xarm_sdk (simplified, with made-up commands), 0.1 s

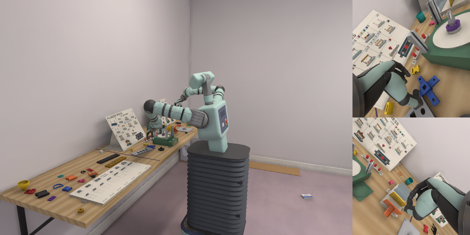R 469 -385 251, 0 0 -100, 100 2 0, 0, tips 15 33 90, 17 42 91, 5 37 57. L 544 9 62, 0 0 -100, -91 42 1, 24, tips 13 -14 91, 13 -64 92, 5 -37 62. Base. Camera -382 1666 687, 38 -90 -22, -92 -39 1
right.set_servo_cartesian([468.6, -385.0, 251.1, 179.9, -0.1, 91.2])
right.set_gripper_position(0)
right.move_thumb(14.7, 32.9, 90.0)
right.move_index(16.9, 42.1, 91.5)
right.move_middle(5.5, 36.9, 56.7)
left.set_servo_cartesian([544.0, 9.1, 61.7, 179.7, 0.1, -115.1])
left.set_gripper_position(255)
left.move_thumb(13.2, -13.9, 90.6)
left.move_index(13.3, -64.4, 91.8)
left.move_middle(5.5, -37.0, 62.1)
base.move(0.0, 0.0, 0.0)

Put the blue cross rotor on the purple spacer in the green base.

right.set_servo_cartesian([468.7, -385.2, 250.7, 180.0, 0.0, 91.2])
right.move_thumb(15.1, 34.6, 89.0)
right.move_index(16.2, 40.0, 90.1)
right.move_middle(5.5, 37.1, 56.2)
left.set_servo_cartesian([544.3, 8.9, 57.5, 179.9, 0.0, -114.8])
left.set_gripper_position(253)
left.move_index(12.8, -64.5, 91.7)
left.move_middle(5.5, -37.0, 62.2)
base.move(0.0, -0.1, 0.0)
